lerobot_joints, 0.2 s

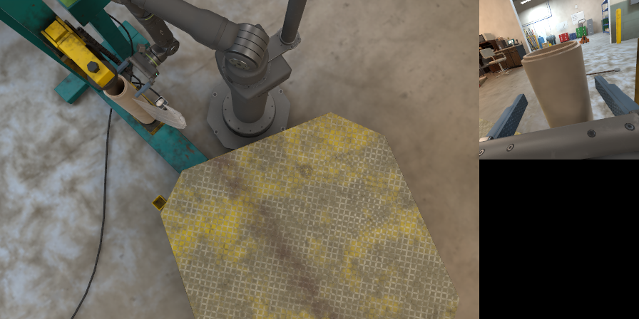R joints 56 78 108 112 93 -6, 423 -227 743, 98 21 0, 21 -98 0, 110. Camera 294 398 2232, -5 -9 -99, -83 56 -1
{"j1.pos": 55.9, "j2.pos": 78.1, "j3.pos": 108.3, "j4.pos": 112.0, "j5.pos": 92.6, "j6.pos": -5.7, "grip.pos": 100}

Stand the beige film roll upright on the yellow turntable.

{"j1.pos": 49.8, "j2.pos": 77.7, "j3.pos": 106.3, "j4.pos": 118.2, "j5.pos": 92.1, "j6.pos": -3.3, "grip.pos": 100}
